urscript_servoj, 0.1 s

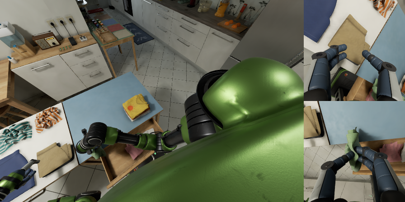R joints -53 8 118 20 -79 146, 357 194 966, 17 15 -97, -3 -99 -16, 0, tips 0 -7 143, 12 8 145, -12 7 145. L joints 58 6 114 69 -107 87, 441 491 967, 53 -3 -85, 48 -82 32, 37, tips 0 28 145, 12 -26 147, -12 -26 146. Torso joints 628. Base. Camera 89 -37 1620, 43 -31 -85, -58 -82 0
servoj([-0.9227, 0.1371, 2.0569, 0.3438, -1.3821, 2.5562]) # right
rq_move(255) # right
set_thumb([0.000, -0.007, 0.143]) # right
set_index([0.012, 0.008, 0.145]) # right
set_middle([-0.012, 0.007, 0.145]) # right
servoj([1.0125, 0.0987, 1.9812, 1.2026, -1.8656, 1.5114]) # left
rq_move(181) # left
set_thumb([0.000, 0.028, 0.145]) # left
set_index([0.012, -0.026, 0.147]) # left
set_middle([-0.012, -0.026, 0.146]) # left
set_torso([0.628])
set_base([0.000, 0.000, 0.0000])

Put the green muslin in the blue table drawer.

servoj([-1.0278, 0.1346, 2.0371, 0.2999, -1.3258, 2.6166]) # right
set_thumb([0.000, 0.000, 0.140]) # right
set_index([0.012, 0.002, 0.143]) # right
set_middle([-0.012, 0.001, 0.143]) # right
set_thumb([0.000, 0.027, 0.145]) # left
set_middle([-0.012, -0.026, 0.147]) # left
set_base([0.000, 0.000, 0.0001])
